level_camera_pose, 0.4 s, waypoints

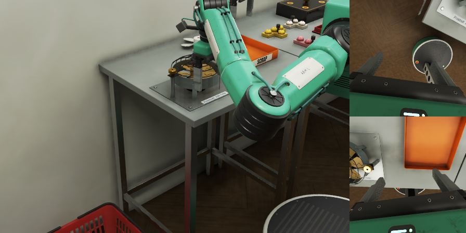R 247 583 1684, 0 100 0, 60 0 80, 110. L 99 593 1190, 0 100 0, 60 0 80, 110. Base. Camera 789, 0 52 86, 100 0 0
R562646671500600500560500580110 L525648548500600500560500580110 B500500500

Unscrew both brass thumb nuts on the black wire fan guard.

R559647668501600500592500540042 L521649557500600500592500540037
